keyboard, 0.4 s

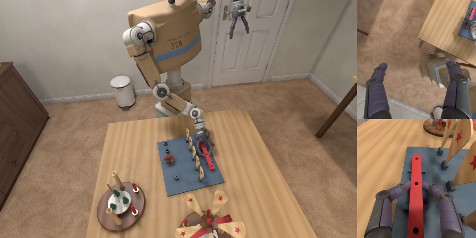R 128 894 594, 19 57 -80, -97 0 -23, 18, tips 0 -18 145, 0 16 146. L 361 461 1172, 17 94 -30, -83 -3 -56, 126, tips 0 75 146, 0 -74 147. Base. Camera 920, -2 71 70, 100 3 0

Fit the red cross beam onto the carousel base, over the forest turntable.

R> r11 s1 x15 thumb 0 2 0 index 0 -2 0
